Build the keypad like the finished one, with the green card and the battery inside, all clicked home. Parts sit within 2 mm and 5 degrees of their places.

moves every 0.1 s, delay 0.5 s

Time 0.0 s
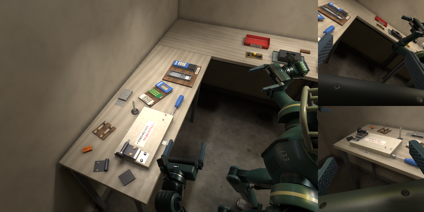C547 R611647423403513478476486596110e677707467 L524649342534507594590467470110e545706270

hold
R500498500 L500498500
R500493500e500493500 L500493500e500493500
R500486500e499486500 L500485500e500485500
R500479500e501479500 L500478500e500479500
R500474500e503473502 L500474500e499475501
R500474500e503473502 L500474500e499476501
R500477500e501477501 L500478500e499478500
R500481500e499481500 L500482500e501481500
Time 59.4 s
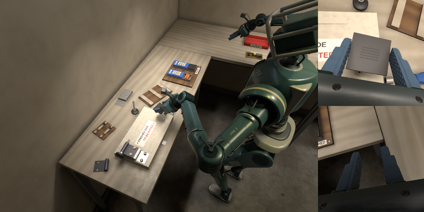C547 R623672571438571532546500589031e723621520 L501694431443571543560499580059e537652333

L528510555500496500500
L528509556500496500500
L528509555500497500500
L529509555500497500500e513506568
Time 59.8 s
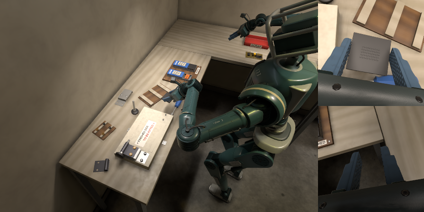C547 R623672571438571532546500589031e723621519 L512697454441570539554499584059e525660360

L529509555501497500500e515490566
L528508556501496501500e520482566
L527509554501496500500e526485562
L527509551500496500500e531489556
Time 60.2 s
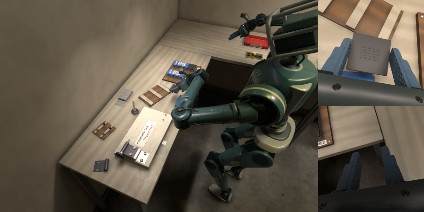C547 R623672571438571532546500589031e723621519 L524701477439571535549499587059e524666391

L523508544500497500500e531495545
L519507536500498500500
L512506524501499499500
L507504514
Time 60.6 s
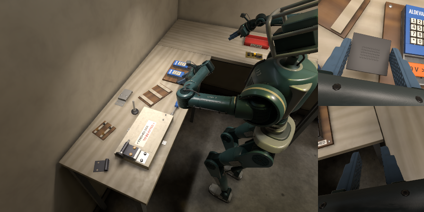C547 R623672571438571532546500589031e723621520 L535705501436570532543499590059e533662418

L503502506
hold
hold
L500500500
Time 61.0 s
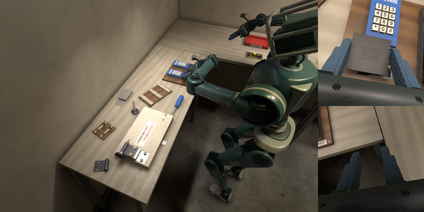C547 R623672571438571532546500589031e723621520 L543708516435570529540499592059e545661434

hold
L501501501
L502503501499500500500
L502505501
L501506500
L500506500
